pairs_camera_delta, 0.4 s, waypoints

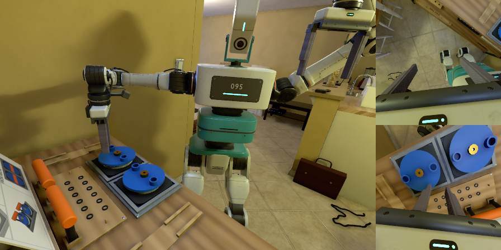R -305 81 657, -6 92 38, 29 38 -88, 40. L 417 -159 540, -7 93 37, -100 -7 0, 128. Base. Camera 1272, 7 -93 -37

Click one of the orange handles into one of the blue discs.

R: position x=-10 y=+33 z=-87 rotation rx=+2.5 ry=-45.9 rz=-18.6 grip=+7 | L: position x=+0 y=+0 z=+0 | base forward=+0 left=+0 turn_left=+0.0
